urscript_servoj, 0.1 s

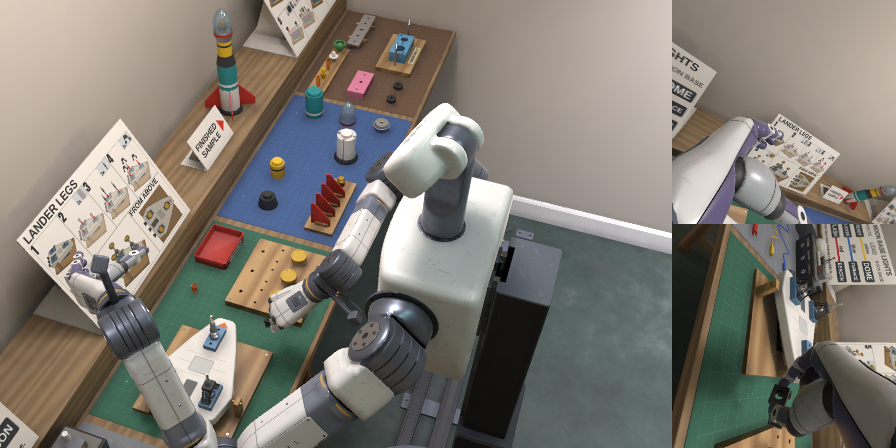R joints 38 37 -87 129 -1 -75 27, 378 -46 920, 39 -25 -89, 53 85 -1, 10, tips 15 29 124, 15 63 125, 7 45 62, -10 43 56, -22 42 51. L joints 45 35 4 113 71 -86 86, 564 222 1358, 21 -94 -26, -93 -27 26, 96, tips 15 12 123, 21 -106 124, 4 -106 125, -13 -107 122, -28 -104 102. Torso joints 820. Camera -85 924 2364, 23 -65 -72, -94 -34 1
servoj([0.6597, 0.6407, -1.5168, 2.2583, -0.0139, -1.3013, 0.4681]) # right
rq_move(229) # right
set_thumb([0.015, 0.029, 0.124]) # right
set_index([0.015, 0.063, 0.125]) # right
set_middle([0.007, 0.045, 0.062]) # right
set_ring([-0.010, 0.043, 0.056]) # right
set_little([-0.022, 0.042, 0.051]) # right
servoj([0.7816, 0.6190, 0.0761, 1.9691, 1.2324, -1.5054, 1.4999]) # left
rq_move(0) # left
set_thumb([0.015, 0.012, 0.123]) # left
set_index([0.021, -0.106, 0.124]) # left
set_middle([0.004, -0.106, 0.125]) # left
set_ring([-0.013, -0.107, 0.122]) # left
set_little([-0.028, -0.104, 0.102]) # left
set_torso([0.820])

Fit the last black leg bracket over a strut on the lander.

servoj([0.8104, 0.7128, -1.4441, 2.2141, 0.4495, -1.0664, 0.3428]) # right
rq_move(255) # right
set_thumb([0.017, 0.051, 0.117]) # right
set_index([0.019, 0.042, 0.117]) # right
set_middle([0.007, 0.044, 0.063]) # right
set_little([-0.021, 0.041, 0.052]) # right
servoj([0.7863, 0.6195, 0.0746, 1.9674, 1.2331, -1.5076, 1.5015]) # left
set_torso([0.818])
